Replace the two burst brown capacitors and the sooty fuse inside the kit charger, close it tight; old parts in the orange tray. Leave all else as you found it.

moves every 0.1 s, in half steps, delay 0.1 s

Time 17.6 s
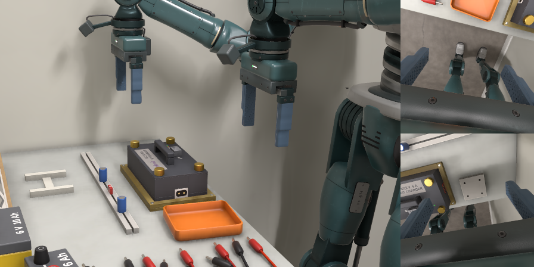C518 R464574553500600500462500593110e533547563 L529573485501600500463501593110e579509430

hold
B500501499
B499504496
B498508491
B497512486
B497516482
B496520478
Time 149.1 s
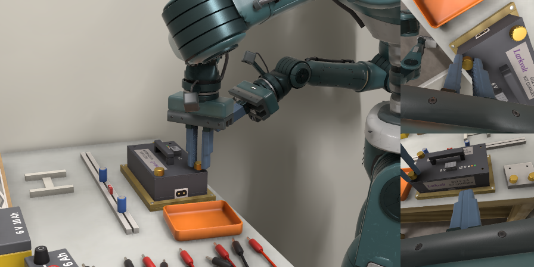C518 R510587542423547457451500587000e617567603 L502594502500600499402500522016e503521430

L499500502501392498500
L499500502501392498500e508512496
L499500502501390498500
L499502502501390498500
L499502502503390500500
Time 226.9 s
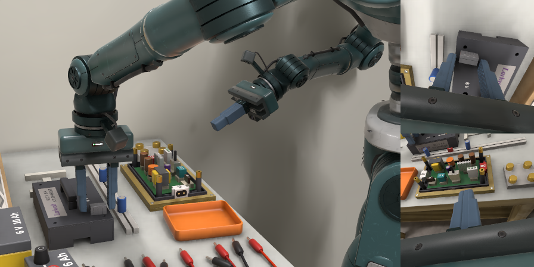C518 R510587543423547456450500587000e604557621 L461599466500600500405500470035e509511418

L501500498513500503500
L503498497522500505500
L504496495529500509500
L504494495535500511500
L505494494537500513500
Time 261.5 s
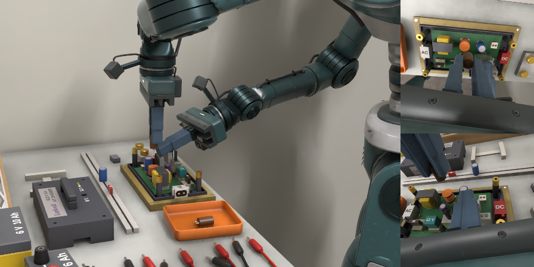C518 R482596526421535451447500585000e584564600 L483587510499600500476500597014e496514439

R503490503e495494512 L550502401
R505492504 L549502402
R506494502 L547502404
R507496504 L548502407
R509498505 L538508425
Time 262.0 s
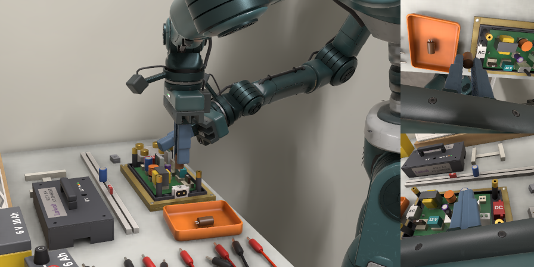C518 R483593526421536450447500585000e584563602 L496587485500600500476500597014e511508415

R509498508 L528516445
R509498505 L516524469
R507498504 L507528485
R505500504 L502518494
L501508498
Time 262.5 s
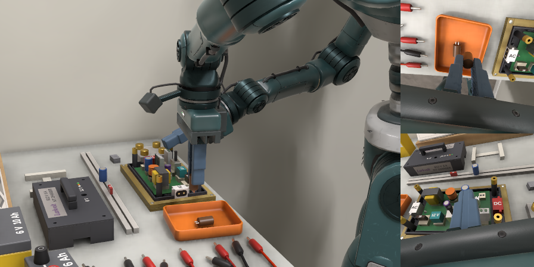C518 R485593528421536451447500585000e586563604 L501592477500600500476500597014e516507409

hold
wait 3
L500498500
L502498501
hold
hold
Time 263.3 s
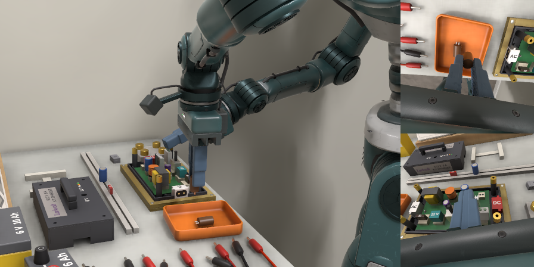C518 R485593528421536451447500585000e586563604 L501592477500600500476500597014e516507409

hold
L497514503
L493528505e486506514
L492538506
L493538505
L500536503
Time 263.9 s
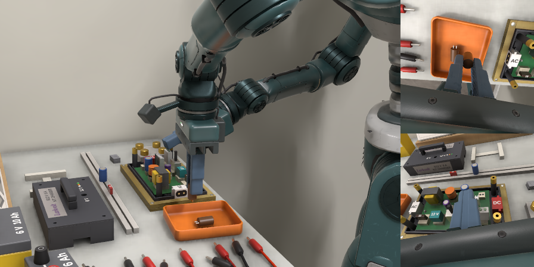C518 R485593528421536451447500585000e586563604 L500598478500600500476500597014e513510413

L502530501500500500513
L499518502
hold
hold
hold
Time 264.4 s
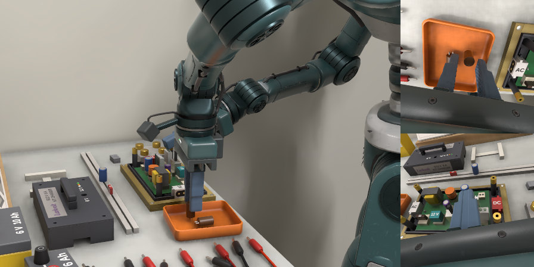C518 R485593528421536451447500585000e586563604 L500603478500600500476500597027e512512414

hold
L500496500
L500484500
L500470500
L497460500
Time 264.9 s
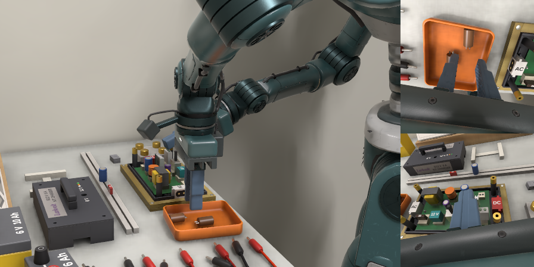C518 R485593528421536451447500585000e586563604 L500601478500600500476500597027e513510413

L493456505
L483466514
L471482525
L451494542
L437500556
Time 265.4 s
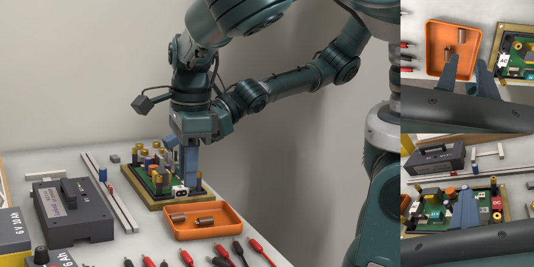C518 R485593528421536451447500585000e586563604 L495593482500600500476500597027e510509416

L426500566
L422500567
L421500569
L421500569e458506577
L421498569
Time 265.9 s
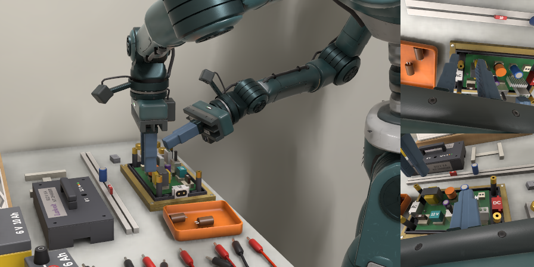C518 R485593528421536451447500585000e586563604 L475593499500600500475500597027e498514435

L422500567
L431502560
L443506549
L462512533
L480518517
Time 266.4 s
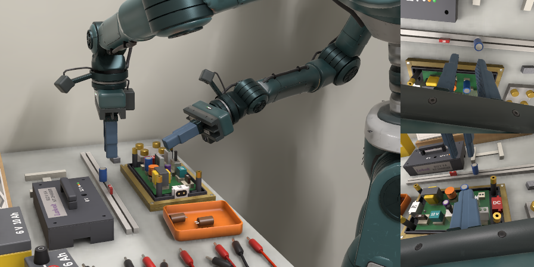C518 R485593528421536451447500585000e586563604 L457594515501600500476500597027e492516454

hold
L497506500
hold
hold
hold
